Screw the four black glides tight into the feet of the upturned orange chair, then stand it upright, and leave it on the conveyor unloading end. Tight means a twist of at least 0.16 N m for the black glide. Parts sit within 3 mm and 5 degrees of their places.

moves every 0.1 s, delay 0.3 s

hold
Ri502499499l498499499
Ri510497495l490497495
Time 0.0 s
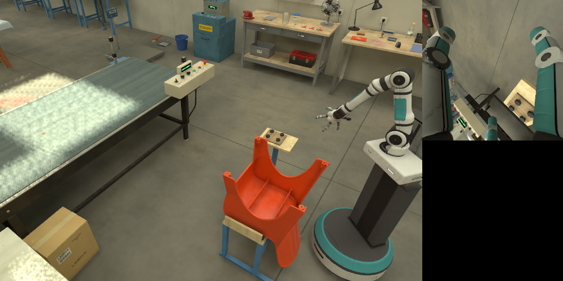C538 R719802691505573568408530474158t500410647i585472647m553573647r447573647l415472647e758674606

Ri519494489l481494489
Ri518494489l482494489
Ri516495489l484495489
Ri512496491l488496491
hold
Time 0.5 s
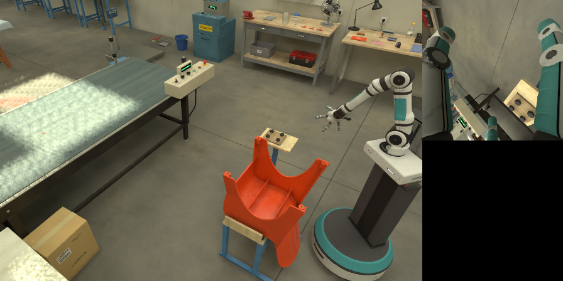C538 R719802691505573568408530474158t500410647i601467638m553573647r447573647l399467638e758674606

hold
hold
B499496500
B497485500
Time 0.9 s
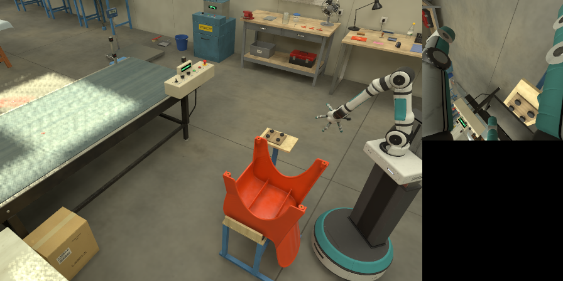C538 R719802691505573568408530474158t500410647i613463629m553573647r447573647l387463629e758674606

B495472500
B493462500
R500501504 B492460500
B492464500
B495474500
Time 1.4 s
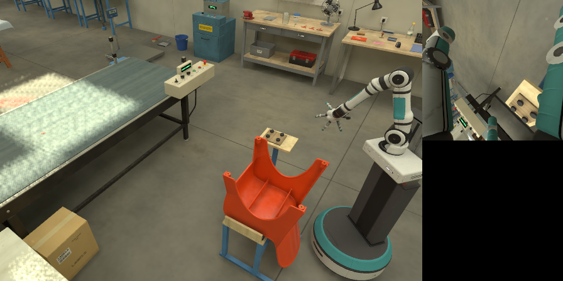C538 R719802698505573568408530474158t500410647i613463629m553573647r447573647l387463629e757674616

B498488500
hold
hold
hold
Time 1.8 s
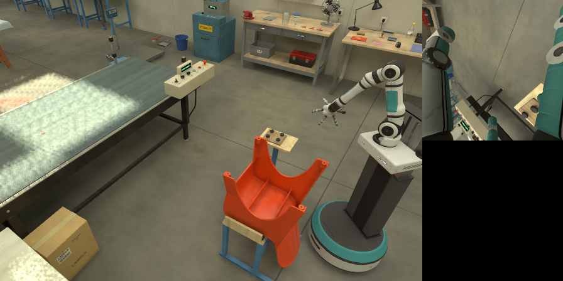C538 R718802713505574567408530474158t500410647i613463629m553573647r447573647l387463629e757674627

R500501503
hold
hold
hold
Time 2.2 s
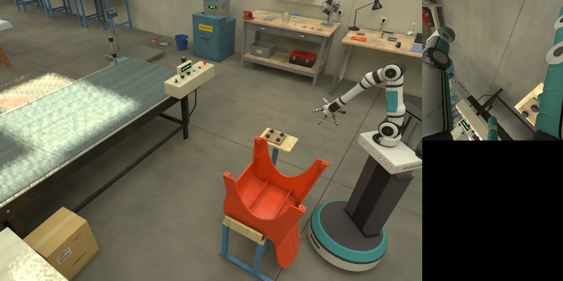C538 R718802712505573568408530474158t500410647i613463629m553573647r447573647l387463629e757674627

R493498510500501498500t500501500m499499500r501499500
R485498521499502495500t500505500m497496500r503496500
R475501529496503492500t500508500m495494500r505494500
R468505531493503491500t500510500m494492500r506492500
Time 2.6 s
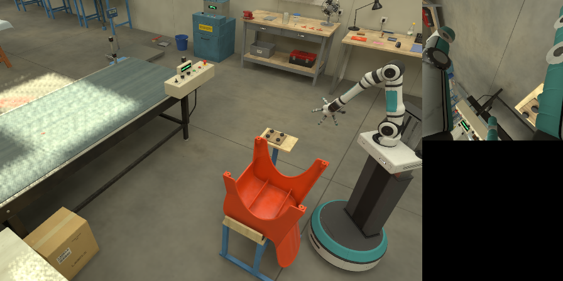C538 R718802713505573568408530474158t500410647i613463629m553573647r447573647l387463629e756675629

R461510527490502491500t500510500m494492500r506492500
R457515521487500492500t500508500m494492500r506492500
R455518514485498494500t500506500m494492500r506492500
R454520508483497497500t500505500m494491500r506491500
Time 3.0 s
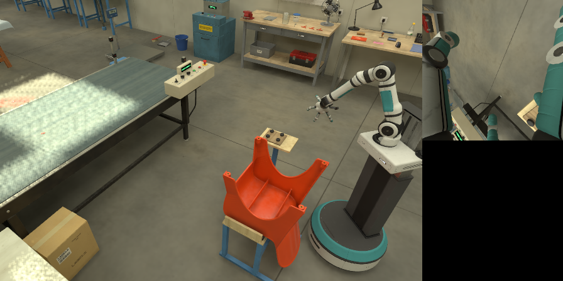C538 R706803725517577562411539475143t500420647i613463629m547564647r453564647l387463629e744682640

R454520502483495499500t500506500m494491500r506491500
R455520498483493501500t500507500m494491500r506491500
R455518494483492503500t500508500m494491500r507491500
R455517491483491505500t500508500m493491500r507491500
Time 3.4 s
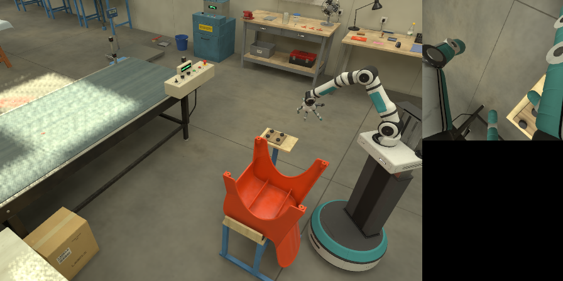C538 R686812730522588543416539464121t500429647i613463629m539554647r461554647l387463629e730696650

R455516488484490506500t500508500m493491500r507491500
R456516487485489507500t500508500m493491500r507491500
R457516486485489509500t500508500m493490500r507491500
R460518487486489509500t500509500m493490500r507490500
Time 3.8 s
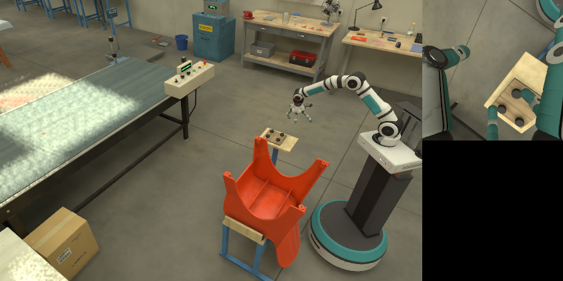C538 R669820728516596524419527448100t500437647i613463629m533545647r468545647l387463629e723706655

R473525491491492507500t500510500m493491500r506491500
R487531495496496504500t500510500m497495500r503495500
R497528497t500511500m497497500r502496500
R501521499t500511500
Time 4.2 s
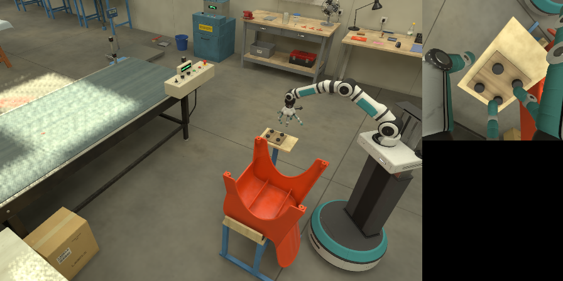C538 R649828721504600504428505431075t500448647i613463629m525534647r476534647l387463629e716720660

R502511499500500501500t500506500
Rt500501499m499499499r501499499
Rt500502500m500499500
hold
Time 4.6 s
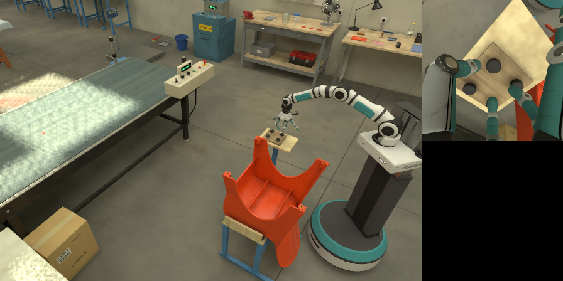C538 R645841720501600500430500429055t500463647i613463629m520528647r479528647l387463629e713729662

hold
Rt500501500
R502498500
R502497499
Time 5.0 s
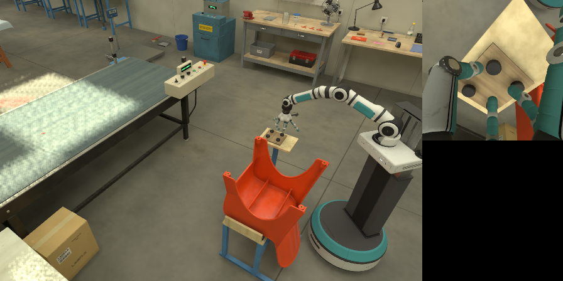C538 R645841720500600500430500429052t500465647i613463629m520527647r480527646l387463629e713729662

hold
hold
hold
R502509499
R502520498
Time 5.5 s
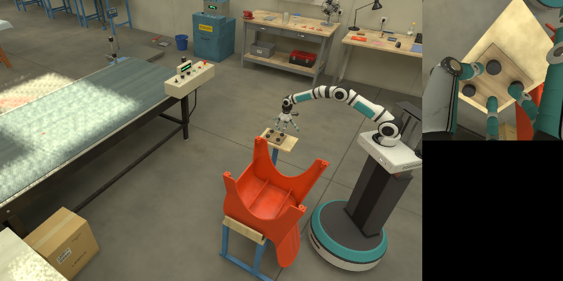C538 R645841720500600500430500429052t500466647i613463629m520527647r480527646l387463629e713728662

R502526498
R501525498
R502521498
R502515499
R501507500
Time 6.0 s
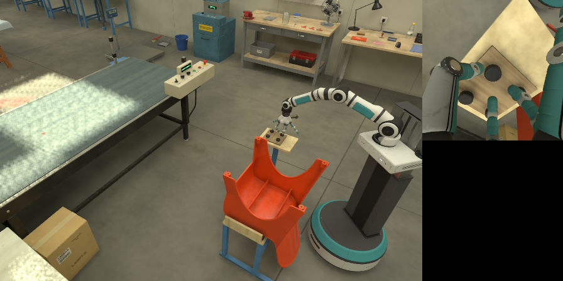C538 R646849719500600500430500429052t500466647i613463629m520527647r480527646l387463629e712734663

hold
hold
hold
Rt500504500m497496500r502498501
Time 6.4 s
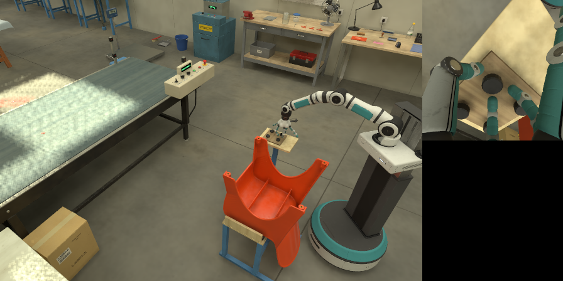C538 R646856719500600500430500429052t500466647i613463629m520527647r480527646l387463629e711737664

Rt500506500m496495500r503497501
Rm496495499r503496500
Rt500506500m496495500r503495500
Rt500506500m497495500r503495500
Rt500506500m497496500r503495500
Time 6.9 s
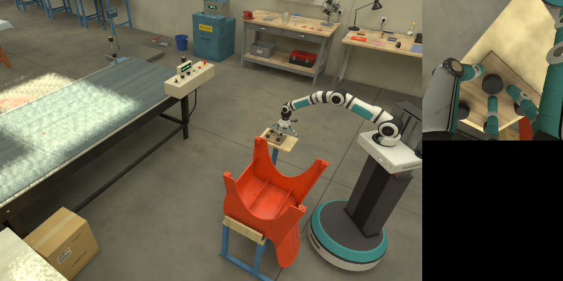C538 R646855719500600500430500429044t500470647i613463629m517524647r482525647l387463629e711737664

Rt500506500m496495500r504495500
Rt500504500m496495500r504495500
R501493499500499500500t500504498i499500500m498497498r502497498l501500500
R501482499500498500500t500509495i497501502m495494495r505494495l503501503
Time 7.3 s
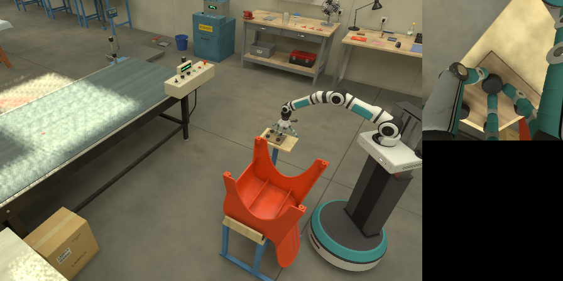C538 R646855719500600500430500429032t500477647i613463629m514519647r485520647l387463629e711737664

R502469497500496500500t500514492i494502505m493490493r507491493l506502505
R504460493500494500500i494502505r508490494l506502505
R507456486500490500500i494502505l506502505
R512455476500485500500i494502505m493490494l506502505
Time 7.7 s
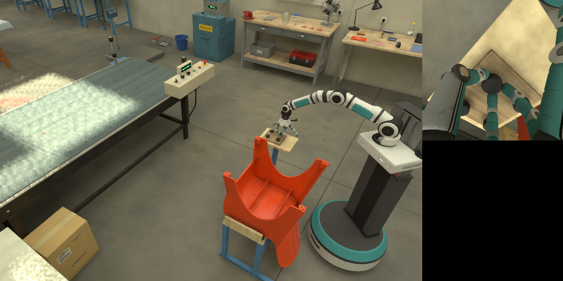C538 R646851719500600500432500427029t500478647i610464631m513518647r486519647l389464630e712732663

R516460466500481500500i494502504l506502505
R519467460500478500500i494502504l506502504
R521477456500477500500i494502504l506502504
R523486452499477499500i494502504
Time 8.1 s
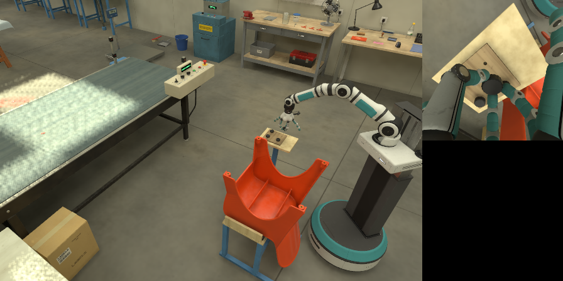C538 R649832711500600500446500416029t500479646i603466637m513518647r486519647l396466637e717713655

R524493450499477499500i493502504l505502503
R524496450500476500500i493502504
R524496450500476500500
R524495450499476499500i496502502l503501501
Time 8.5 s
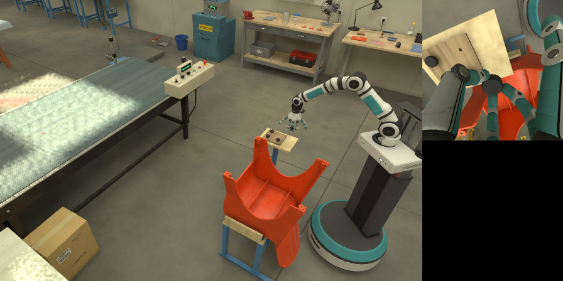C538 R658824692500600500477500403029t500479646i596468641m513518647r486519647l403468641e724697644

R524496450499475499500
R524496450499474500500l503501501
R524496451499474500500l503501501
R524496451500473500500
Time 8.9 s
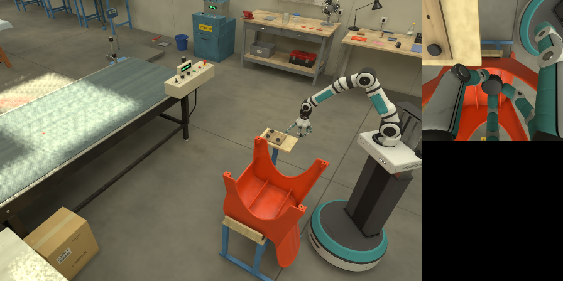C538 R668823670500600500514500401029t500479646i590471645m513518647r486519647l407470644e731687633

R523496450500473500500
R523497450499472500500
R524499451499471499500
R524502451499470499500
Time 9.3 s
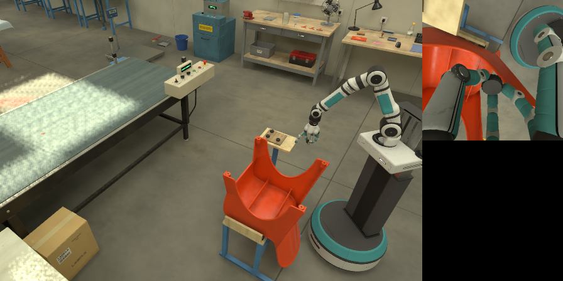C538 R678822649500600501552501414029t500479646i589471645m513518647r486519647l410471645e739679623

R522503454499470500500
R520504458499472500500
R517504466499477500500
R513503474499482500500
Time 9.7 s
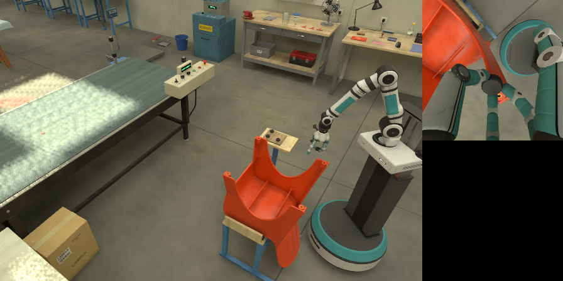C538 R688822627500600500583500445028t500479646i589471645m513518646r486519647l411471645e746675614

R508502483499488500500
hold
hold
hold
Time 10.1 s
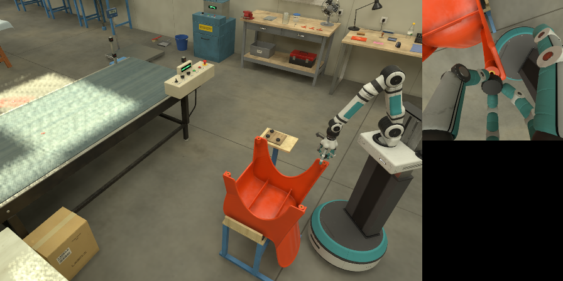C538 R695824614500600500597500474028t500479646i589471645m513518646r486519647l411471645e748674610

hold
hold
R500500501
hold
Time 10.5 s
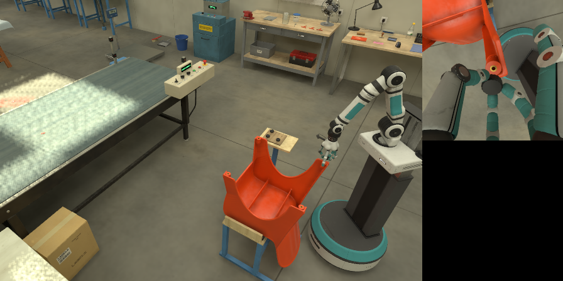C538 R695824613500600500597500476028t500479646i589471645m513518646r486519647l411471645e748674610

hold
hold
R501501501
R501503502
R501504502
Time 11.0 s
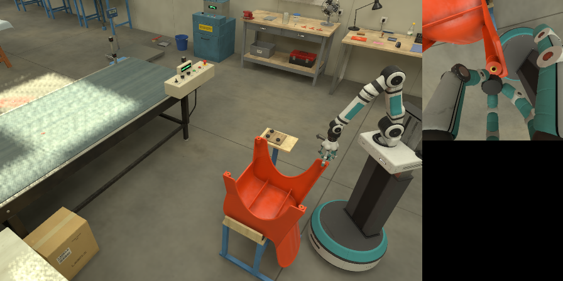C538 R695824613500600500597500476028t500479646i589471645m513518646r486519647l411471645e748674610

R500505502
R501505501
R501505501
R501505501
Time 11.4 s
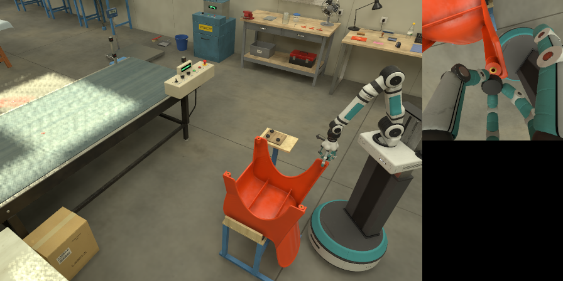C538 R695825613500600500597500476028t500479646i589471645m513518646r486519647l411471645e746675610

R501505502
R501505501500501500500
R501505501
R500505501
